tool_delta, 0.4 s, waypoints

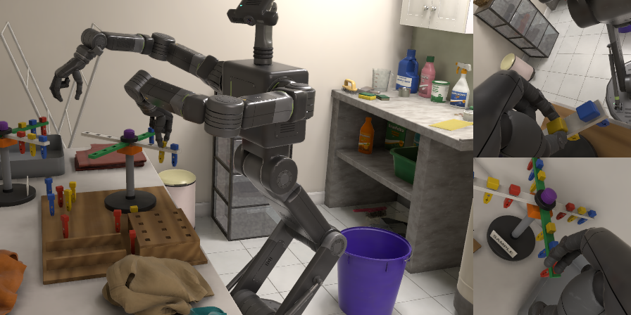R -579 419 1940, 0 100 0, -85 0 -52, 44, tips 15 18 124, 24 76 126, 6 76 125, -10 40 66, -22 39 60. L -213 493 1673, -2 100 3, -39 2 -92, 3, tips 16 -34 124, 17 -59 125, 7 -45 62, -10 -43 56, -22 -42 51. Base. Camera 1542, 1 30 95, 100 -4 0

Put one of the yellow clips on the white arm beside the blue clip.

R500500499500500500501t500499501i500501500m500500500r500500499l500500499 L500500500500500500502t500502500i500498500m500500500r500500500l501501500 B500500500
